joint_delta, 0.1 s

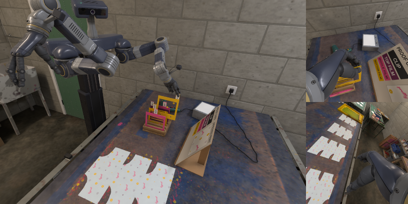R joints -8 107 37 86 -97 -109 -1, 388 -442 588, 14 6 -99, 12 -99 -5, 96, tips 15 -12 123, 21 106 124, 4 106 125, -13 107 122, -28 104 102. L joints 29 108 -107 86 -102 96 0, 572 237 320, 55 2 -83, 36 -91 21, 0, tips 15 -41 124, 25 -53 125, 6 -54 125, -10 -40 57, -21 -40 52. Torso joints 694. Base. Camera 971 -594 790, -51 69 -51, 79 61 5

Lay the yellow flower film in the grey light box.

Rt500500500 L588466597461485501433500t506458474i493520489m498519488r499499499l500500500 B500500500
